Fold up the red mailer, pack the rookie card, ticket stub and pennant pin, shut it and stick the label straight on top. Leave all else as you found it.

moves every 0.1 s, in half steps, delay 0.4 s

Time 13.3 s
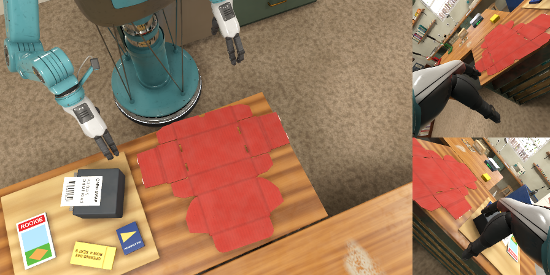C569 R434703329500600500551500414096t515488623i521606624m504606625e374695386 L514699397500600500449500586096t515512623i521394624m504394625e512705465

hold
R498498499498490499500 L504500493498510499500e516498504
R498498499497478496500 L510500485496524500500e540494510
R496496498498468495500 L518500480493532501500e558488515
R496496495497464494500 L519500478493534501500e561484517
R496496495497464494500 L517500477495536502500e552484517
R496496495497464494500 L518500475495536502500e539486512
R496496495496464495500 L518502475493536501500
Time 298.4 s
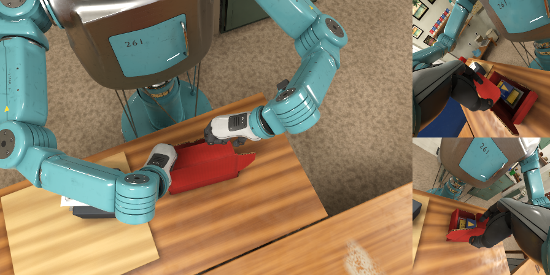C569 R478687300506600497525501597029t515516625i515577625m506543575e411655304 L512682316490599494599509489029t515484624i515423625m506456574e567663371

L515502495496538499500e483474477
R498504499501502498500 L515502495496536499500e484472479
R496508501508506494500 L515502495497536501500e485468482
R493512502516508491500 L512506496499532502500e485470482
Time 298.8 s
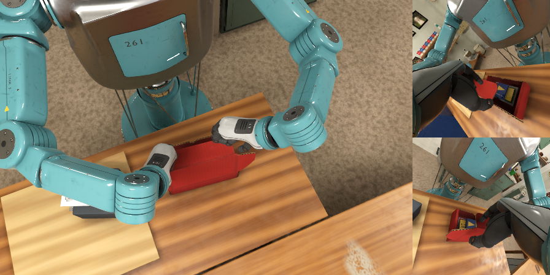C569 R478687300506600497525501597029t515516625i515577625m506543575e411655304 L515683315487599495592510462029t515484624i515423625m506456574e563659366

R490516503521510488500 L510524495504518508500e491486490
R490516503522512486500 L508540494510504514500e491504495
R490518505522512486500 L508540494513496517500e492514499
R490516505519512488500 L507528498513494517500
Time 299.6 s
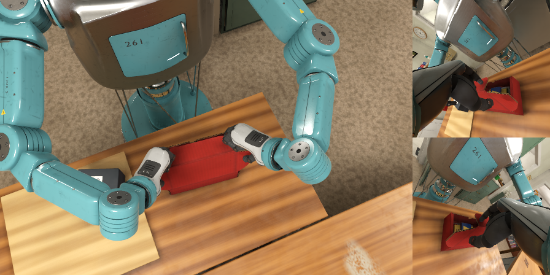C569 R476690302519597516533478592029t515516625i515578626m506543575e403664305 L520690314475597504575522437029t515484624i515423625m506456574e558655361

Ri500497499
L501500504499504497500
L502494513499510496500e508486503
L500494519498512493500i501502501e513484505
Ri501497500 L496498518496508494500i500501500e518492510
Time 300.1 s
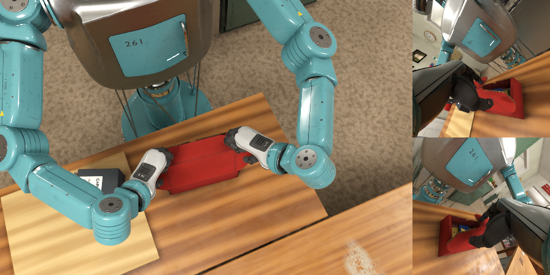C569 R476691302522596519535474590029t515516625i515578626m506543575e402665306 L520691314471596506574526439029t515484624i515422625m506456574e558656361

L493508514493498491500i500499500
Ri501497500 L494512506487490489500i500499500
R497502503497496503500 L495512502489488490500
R496498511494488506500
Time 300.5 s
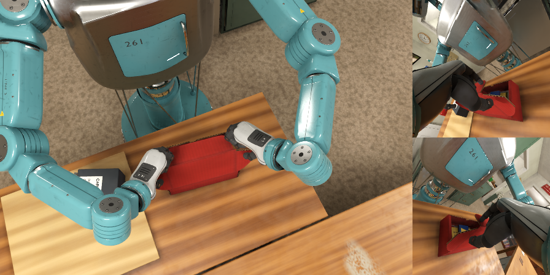C569 R476691302522596519535474590029t515516625i515577625m506543575e402665306 L520690317475597506571522433028t515484624i515424626m506456574e560654362

R496500518488488509500
R500508519482500509500i500500501 L499504497t500500501
R501512515481514506500i500502501 L498506499496494499500
R501510509483522505500 L496506501493484495500
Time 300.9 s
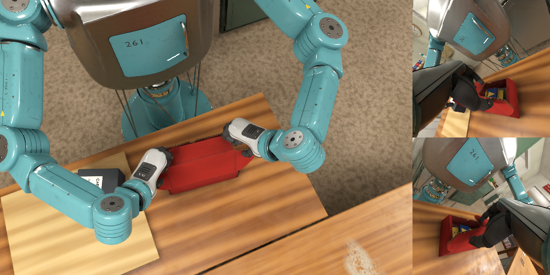C569 R475691303520596518532476592028t515516625i515575625m506543575e403664305 L519692318482598499576513437029t515484624i515423626m506456574e565654366

R505508504486526504500 L494504500490474492500
R506508502487528502500 L494504500490472492500
R506508502487528502500t501501500 L496506501490474492500t501499499
R506506502488526504500i499500499e478492503 L496506499493476491500
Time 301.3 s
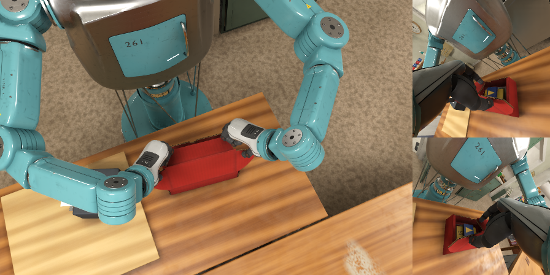C569 R475692306516599505538490592029t515516625i516577626m506543575e399664306 L519692318483599495580511440030t515484625i515423626m506456574e566655368

R506506500488524504500 L496504499493476491500t501498499
R507506498488524504500t501501499 L494504498493476491500
R506506500490524505500i499500500 L494506498493476491500t502497500
R505506498492526506500 L496504499494476492500
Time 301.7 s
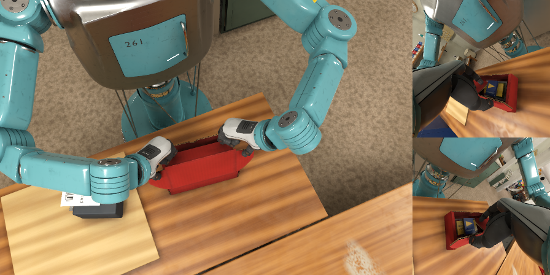C569 R476693306513599492555499583029t515516625i516577626m506543575e394664306 L518693317492599486590501456030t514485624i515423626m506456574e571655373

R505504498492526506500 L496504499494476492500
R504504499492526504500t501505500i500495500m500500499 L497504497494474492500t503496500
R504504499492526504500t501509499i500491499m500500497 L497504497496474494500
R504504499495526502500t502510499i501491499 L496504499497474497500
